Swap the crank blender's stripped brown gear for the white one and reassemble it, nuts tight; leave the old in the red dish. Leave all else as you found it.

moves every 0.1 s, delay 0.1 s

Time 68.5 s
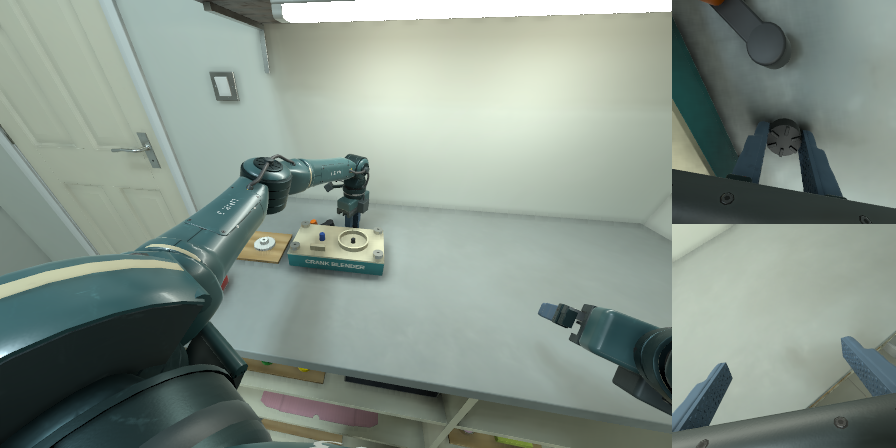C534 R591574291547567557577501436110e621540211 L512608403500600500563500578031e466541345 E539534

R537499470496519502500
R523499481497512502500
R511500492
hold
R500501501
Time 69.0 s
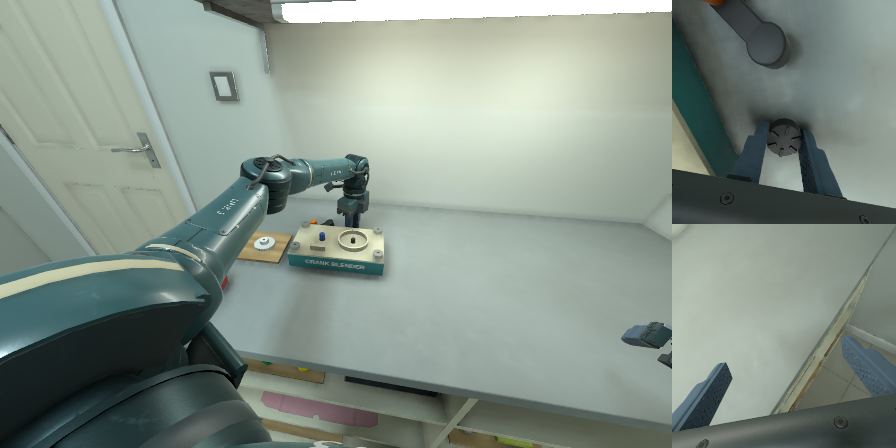C534 R605573279557571542559500419110e622539199 L512608403500600500563500578031e466541345 E539534

hold
hold
hold
R500501501
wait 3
L500503500500499500511
L500502500
hold
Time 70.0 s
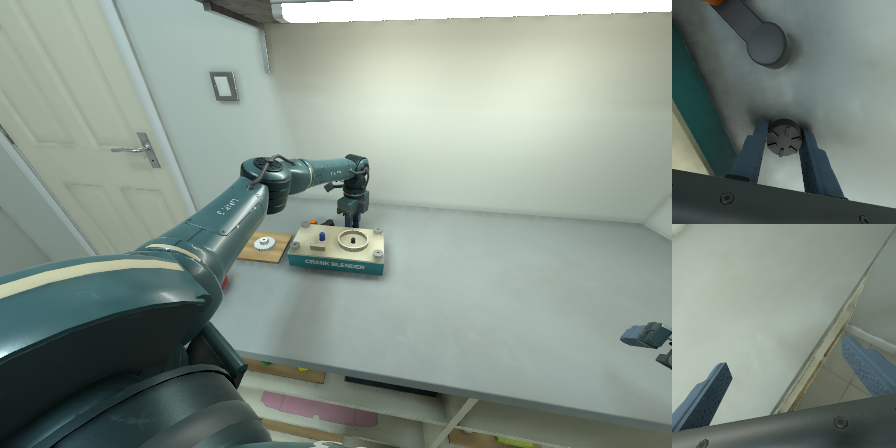C534 R605573279557571542559500419110e622539199 L512609403499600500562501578037e466541345 E539534

L500497500500502499500
L500486500500513499500
L501472500500525500500
L501458499501538500500
L503453496500546500497
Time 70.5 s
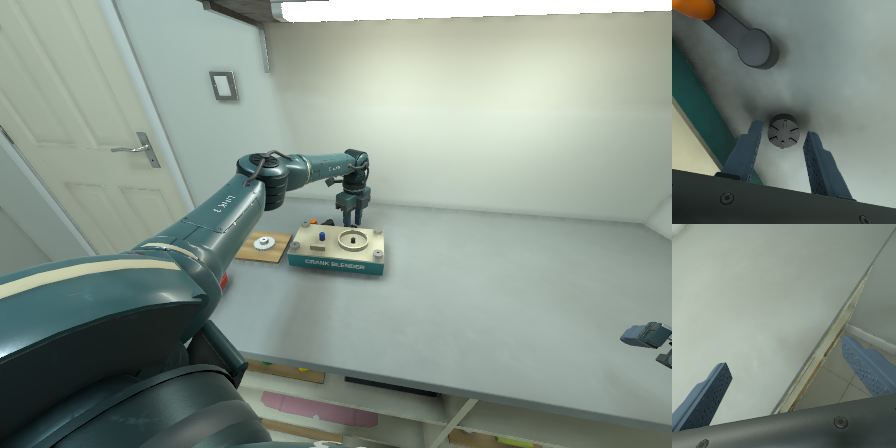C534 R605573279557571542559500419110e622539199 L512603403500600500576500565042e465539345 E539534

L510459488500551500500
L519472478500552500500e498482498
L527486468501552501500
L531495463501550501500
L528500466500541500500
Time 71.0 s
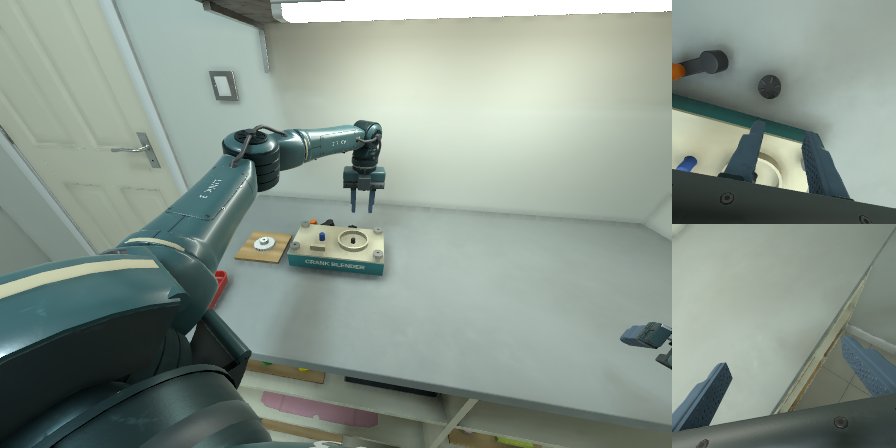C534 R605573279557571542559500419110e622539199 L519586394500600500598500481039e463529344 E539534

L521500474499531500500
L511500486499516500500
hold
hold
L500501500500500500500
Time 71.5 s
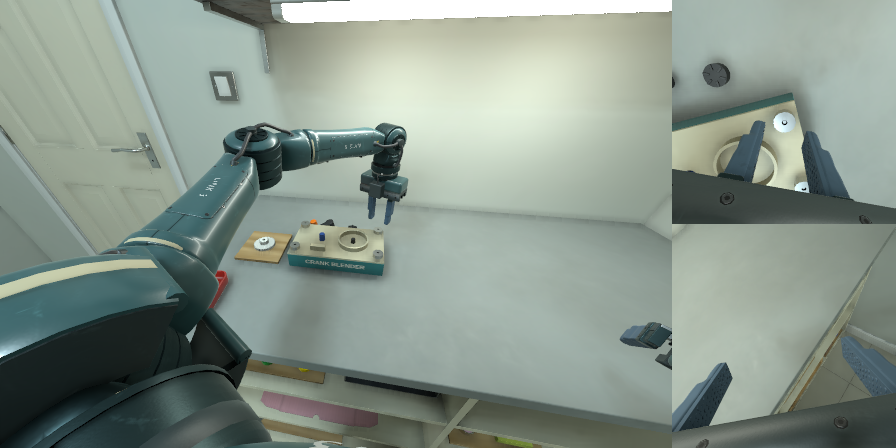C534 R605573279557571542559500419110e622539199 L528585383500600500579500439039e464529344 E539534

L500500500
L500502500
L500512500500501500500
L501523500500503500500
L501525501
L500520500
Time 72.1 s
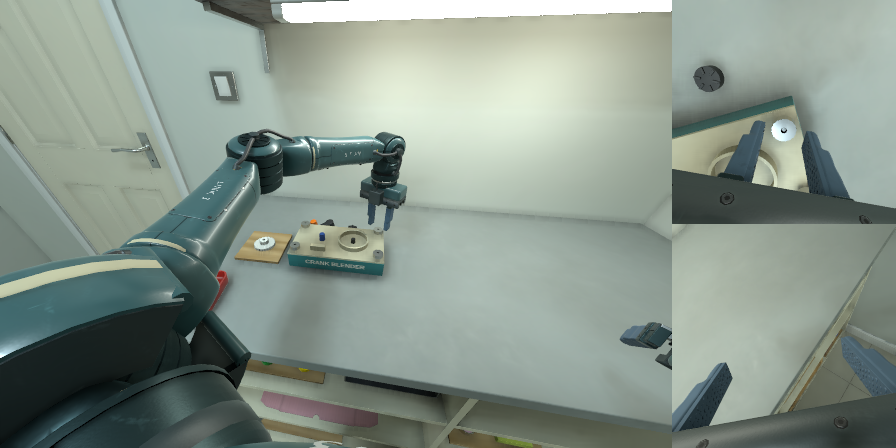C534 R605573279557571542559500419110e622539199 L528592383500600500577500437039e464531344 E539534

L500511500
hold
hold
L500499500500500499462
hold
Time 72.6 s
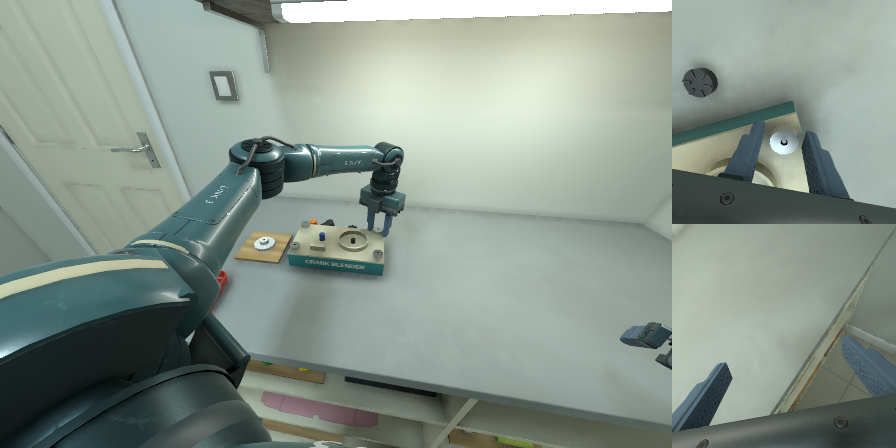C534 R605573279557571542559500419110e622539199 L528596383500600500577500437037e464533345 E539534

hold
hold
L500500500
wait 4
L500499499
L500498498
hold
hold
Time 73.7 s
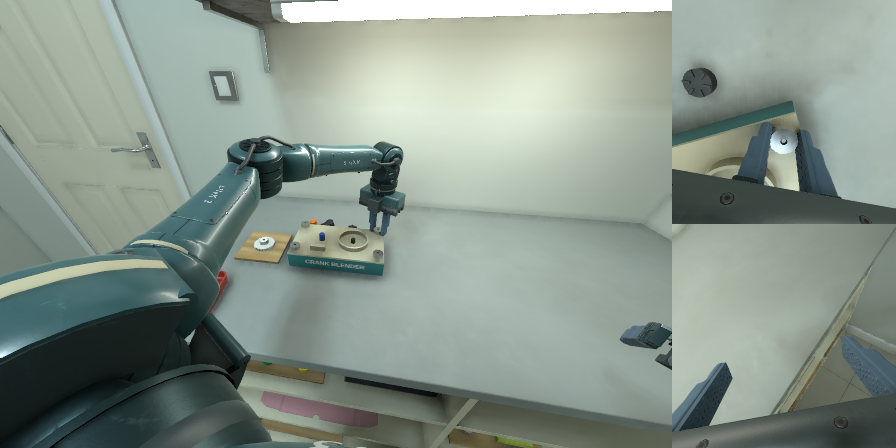C534 R605573279557571541559500419110e622539199 L528596382500600500577500437025e464533344 E539534

L500498498500476500500
L500498498499451500500
L500498498499438500500e503494500
L500498498499438500500
L500498498499438500500
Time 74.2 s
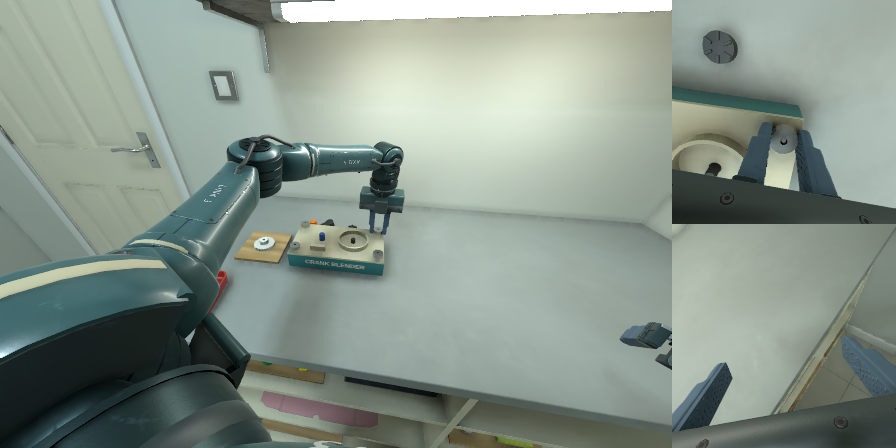C534 R605573279557571542559500419110e622539199 L528596383500600501599500488025e464532344 E539534

R499500500 L500498498498437500500
L501498498498437499500
R500500500 L501498498499438499500
L501498498499438500500e503493499
L501498499499437500500
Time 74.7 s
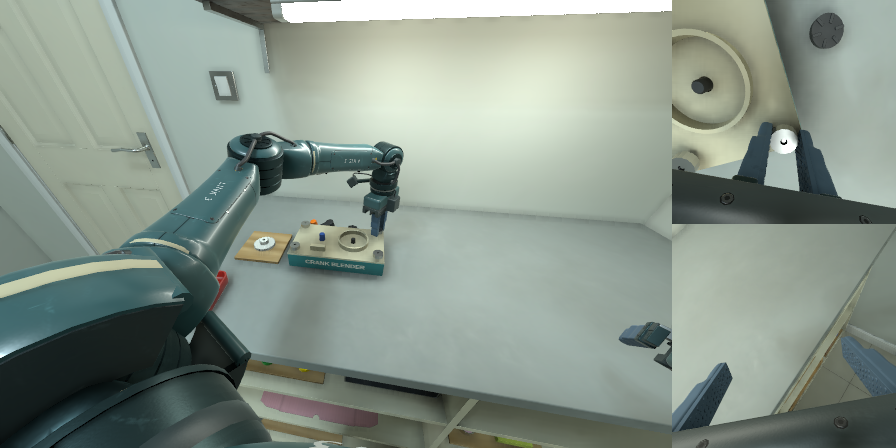C534 R605573279557571542559500419110e622539199 L528596382500600500555500584025e464531344 E539534

L501498499499438500500
L501498499499439499500
L501498499499438499500
L501498499499438499500
L501498499499439500500e503493498
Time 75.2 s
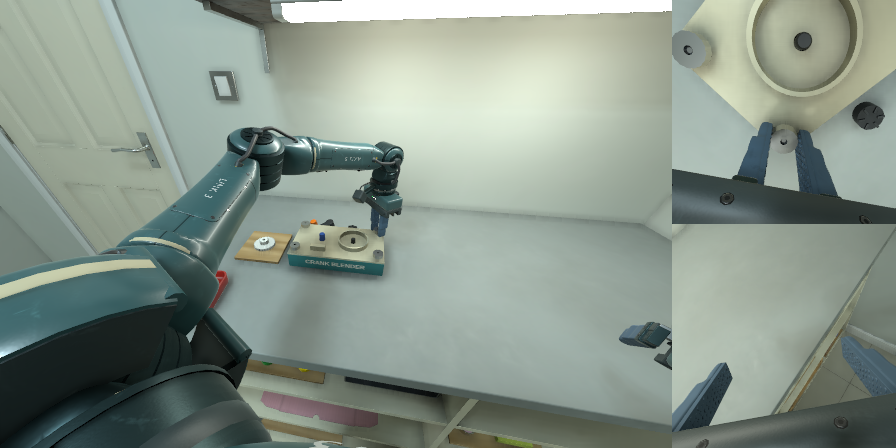C534 R605573279557571542559500419110e622539199 L528596382500600500458500591025e465529344 E539534

L501498499499439499500
L501498500499438499500
L501498500499438499500
L501498500499438499500
L501498500499438499500
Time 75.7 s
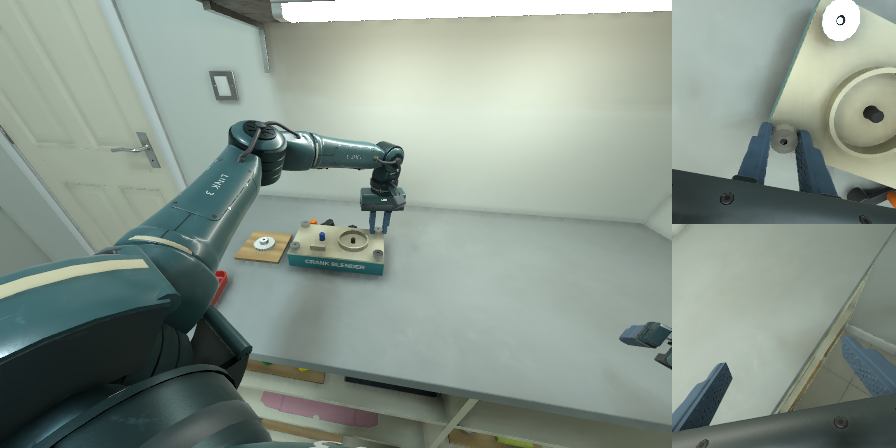C534 R605573279557571542559500419110e622539199 L528595382500600500400500501025e466526343 E539534

L500498500499438500500e504492498
L500498500500443500510
L500498499500463500507
hold
L499501500
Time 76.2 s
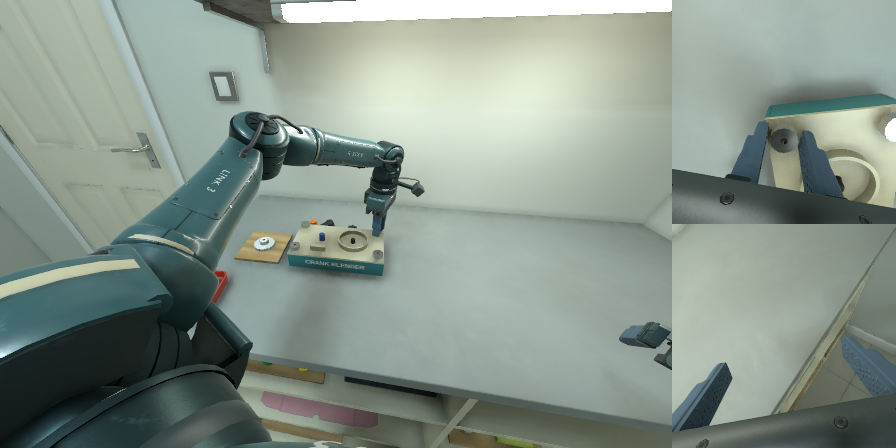C534 R605574279557571542559500419110e622539199 L529595382500600500454500411032e467523343 E539534

L499501500500504500500
L500501500500525500500
L500500500500548500500
L500500500500559500500
L500500500501561500500
